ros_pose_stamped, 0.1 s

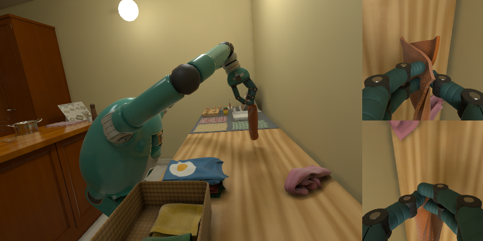R 599 -25 1047, 37 1 -93, -93 0 -37, 0, tips 0 -5 145, 12 2 145, -12 7 147. L 600 159 1038, 37 -1 -93, 93 -1 37, 0, tips 0 10 146, 12 -5 148, -12 -6 148. Base. Camera 512 -887 1156, -24 95 -18, 97 22 -12
right_pose: {position: {x: 0.5991, y: -0.0246, z: 1.0473}, orientation: {x: -0.696, y: 0.692, z: -0.130, w: 0.138}}
right_gripper: {position: 0.0000}
right_thumb: {thumb_x: 0.0000, thumb_y: -0.0045, thumb_z: 0.1454}
right_index: {index_x: 0.0115, index_y: 0.0019, index_z: 0.1448}
right_middle: {middle_x: -0.0115, middle_y: 0.0075, middle_z: 0.1465}
left_pose: {position: {x: 0.5999, y: 0.1592, z: 1.0378}, orientation: {x: 0.698, y: 0.690, z: 0.130, w: 0.137}}
left_gripper: {position: 0.0000}
left_thumb: {thumb_x: 0.0000, thumb_y: 0.0100, thumb_z: 0.1463}
left_index: {index_x: 0.0115, index_y: -0.0047, index_z: 0.1476}
left_middle: {middle_x: -0.0115, middle_y: -0.0060, middle_z: 0.1482}
base: {forward: 0.0000, left: 0.0000, turn_left: 0.000}

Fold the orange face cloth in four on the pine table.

right_pose: {position: {x: 0.5969, y: -0.0269, z: 1.0443}, orientation: {x: -0.689, y: 0.700, z: -0.130, w: 0.133}}
right_thumb: {thumb_x: 0.0000, thumb_y: 0.0115, thumb_z: 0.1367}
right_index: {index_x: 0.0115, index_y: -0.0058, index_z: 0.1411}
right_middle: {middle_x: -0.0115, middle_y: -0.0056, middle_z: 0.1410}
left_pose: {position: {x: 0.5995, y: 0.1596, z: 1.0379}, orientation: {x: 0.702, y: 0.688, z: 0.130, w: 0.133}}
left_thumb: {thumb_x: 0.0000, thumb_y: -0.0100, thumb_z: 0.1364}
left_index: {index_x: 0.0115, index_y: 0.0100, index_z: 0.1402}
left_middle: {middle_x: -0.0115, middle_y: 0.0103, middle_z: 0.1397}
base: {forward: 0.0000, left: -0.0002, turn_left: 0.000}
